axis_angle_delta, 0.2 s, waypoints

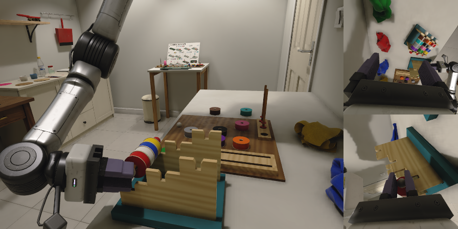R 366 -197 108, -44 86 -26, 7 -26 -96, 20. L 606 135 402, 0 0 -100, 0 -100 0, 94. Base. Camera 654 6 356, -88 -31 -35, -32 95 -6

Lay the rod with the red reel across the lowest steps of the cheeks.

right position: 0.3 0.0 0.0; rotation: 0.10 0.99 -0.04 0.2; gripper: 0.0
base: 0.0 0.0 0.0
